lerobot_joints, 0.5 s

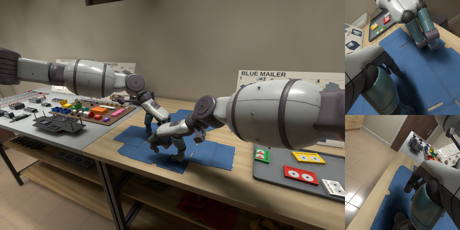R joints 78 47 -95 104 107 -34 -53, 551 -26 875, 0 20 -98, 2 98 20, 33, tips 24 22 138, 24 95 139, 8 54 93. L joints 80 38 -90 87 104 -49 -55, 663 55 872, 0 -1 -100, 1 100 -1, 55, tips 21 -7 153, 22 -109 155, 9 -54 92. Torso joints 547. Base. Camera 116 -264 1279, 82 38 -43, 40 -92 -4
{"right_j1.pos": 77.7, "right_j2.pos": 46.8, "right_j3.pos": -95.0, "right_j4.pos": 104.0, "right_j5.pos": 107.0, "right_j6.pos": -34.0, "right_j7.pos": -53.0, "right_grip.pos": 28, "right_thumb_x.pos": 23.6, "right_thumb_y.pos": 21.6, "right_thumb_z.pos": 137.7, "right_index_x.pos": 23.9, "right_index_y.pos": 95.1, "right_index_z.pos": 139.1, "right_middle_x.pos": 8.3, "right_middle_y.pos": 54.4, "right_middle_z.pos": 92.8, "left_j1.pos": 80.2, "left_j2.pos": 38.3, "left_j3.pos": -90.4, "left_j4.pos": 87.0, "left_j5.pos": 104.2, "left_j6.pos": -49.3, "left_j7.pos": -54.7, "left_grip.pos": 46, "left_thumb_x.pos": 21.4, "left_thumb_y.pos": -6.7, "left_thumb_z.pos": 152.9, "left_index_x.pos": 21.7, "left_index_y.pos": -109.1, "left_index_z.pos": 155.0, "left_middle_x.pos": 8.7, "left_middle_y.pos": -54.4, "left_middle_z.pos": 91.6, "t1.pos": 546.9, "forward.pos": 0.0, "left.pos": 0.0, "turn_left.pos": 0.0}

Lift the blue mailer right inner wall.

{"right_j1.pos": 79.2, "right_j2.pos": 51.6, "right_j3.pos": -93.1, "right_j4.pos": 106.1, "right_j5.pos": 110.7, "right_j6.pos": -37.4, "right_j7.pos": -56.0, "right_grip.pos": 28, "right_thumb_x.pos": 23.6, "right_thumb_y.pos": 20.7, "right_thumb_z.pos": 137.7, "right_index_x.pos": 23.8, "right_index_y.pos": 95.3, "right_index_z.pos": 139.2, "right_middle_x.pos": 8.3, "right_middle_y.pos": 54.3, "right_middle_z.pos": 93.4, "left_j1.pos": 79.0, "left_j2.pos": 38.2, "left_j3.pos": -90.1, "left_j4.pos": 86.0, "left_j5.pos": 104.9, "left_j6.pos": -48.7, "left_j7.pos": -56.4, "left_grip.pos": 48, "left_thumb_x.pos": 21.7, "left_thumb_y.pos": -5.9, "left_thumb_z.pos": 153.2, "left_index_x.pos": 21.7, "left_index_y.pos": -109.9, "left_index_z.pos": 154.6, "left_middle_x.pos": 8.8, "left_middle_y.pos": -54.4, "left_middle_z.pos": 90.8, "t1.pos": 546.3, "forward.pos": 0.1, "left.pos": 0.0, "turn_left.pos": 0.0}
